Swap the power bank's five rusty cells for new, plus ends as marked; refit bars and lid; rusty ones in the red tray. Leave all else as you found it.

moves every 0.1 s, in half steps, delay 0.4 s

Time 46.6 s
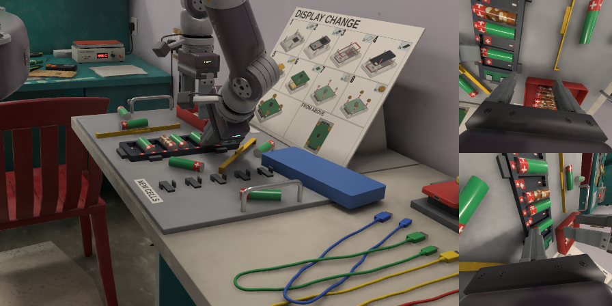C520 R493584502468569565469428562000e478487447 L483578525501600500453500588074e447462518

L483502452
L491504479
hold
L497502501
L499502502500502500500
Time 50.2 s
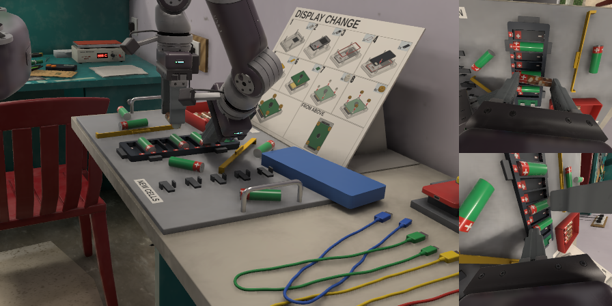C520 R494581498468570564469429563000e478483444 L477574511500600499478501598064e444457511

R525496389448524489500 L524502619503582499500
R527494385449526487500 L523504616503582499500
R529494386450526485500 L521508604501574498500
R525494395454524485500 L515530573501552498500
R522494407461520486500 L508550542503530499500
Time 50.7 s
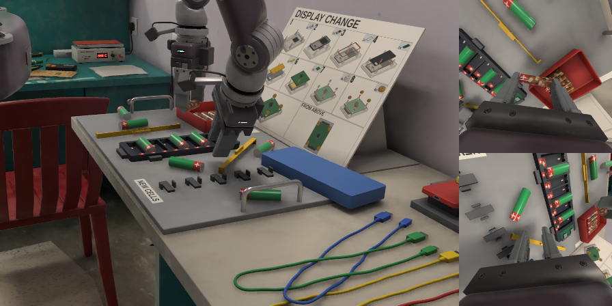C520 R500579476480589540478456587028e476469438 L483574541499600499550501586064e444463530

R516494431471516488500 L503548519503514499500
R510496456480510491500 L500534504
R505500478 L498522499
L499512497
L498506499
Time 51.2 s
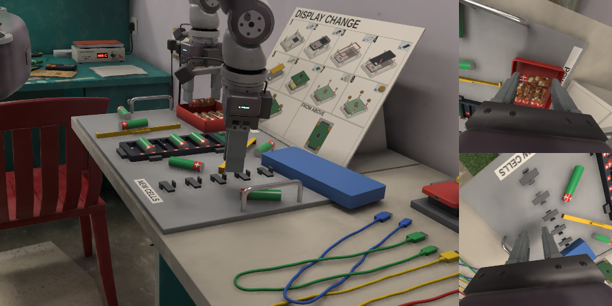C520 R507577450497600506495494600028e474460435 L487580562499600500585501552064e446474540

hold
hold
hold
L499502502500500500510
hold
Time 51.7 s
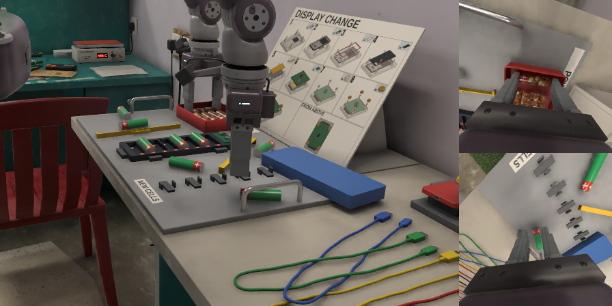C520 R508577446500600500498500600028e474460435 L487584562500600500586500552064e447476540

hold
hold
L496496498
L492472494
R498504499 L482452486500498500500
R496520498500502500500 L453458463500494500500
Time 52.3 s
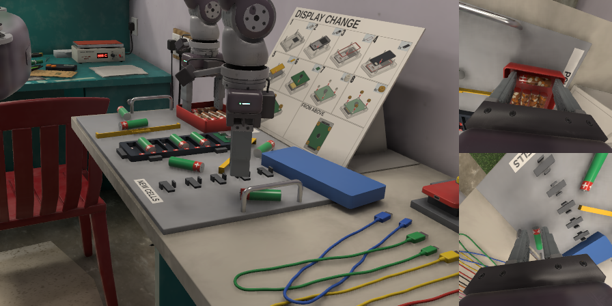C520 R508577446500600500498500600028e474460435 L488584562500600500586500552074e447476540

R494538498 L420478438499492502500
R496542498 L401490421499492502500
R498536499 L392498416499492502500
R498528499 L393500418499490502500
R500520500 L403502426499490502500
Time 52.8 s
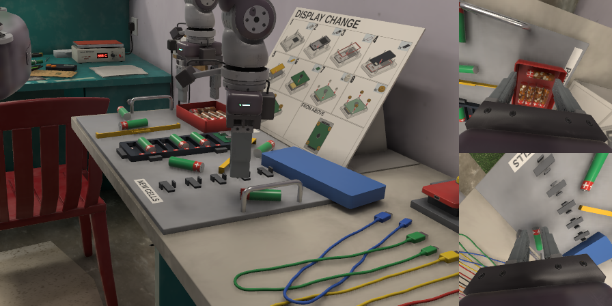C520 R508579446500600500499500600028e476463435 L481576557500600500584499554074e442463536

R497514501 L425506442
R497508501498500499482 L453508463497496501500
L478506484
R500502500 L491504496
L498502499500500500500
